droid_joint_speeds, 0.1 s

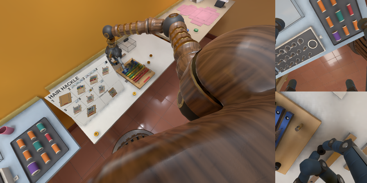R joints 41 84 -104 82 86 -75 38, 764 -261 62, -1 0 -100, 100 8 -1, 103, tips 0 -148 155, 18 0 179, 0 -26 114, -17 0 180. L joints 104 91 -76 118 97 -101 135, 413 621 336, 0 0 -100, 50 -87 0, 195, tips 0 110 179, 110 0 179, 0 -110 179, -110 0 179. Torso joints 339. Base. Camera 90 -35 765, 40 -27 -88, -56 -83 0

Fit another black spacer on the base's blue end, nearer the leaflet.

[0.28, 0.15, 0.02, 0.67, -0.08, -0.12, -0.12, 0.48, 0.000, 0.000, 0.000, 0.000, 0.000, 0.000, 0.000, 0.000, 0.000, 0.000, 0.000, 0.000, 0.00, 0.00, 0.00, -0.01, 0.00, 0.00, 0.00, 0.00, 0.000, 0.000, 0.000, 0.000, 0.000, 0.000, 0.000, 0.000, 0.000, 0.000, 0.000, 0.000, 0.000, 0.000, 0.000, 0.00]
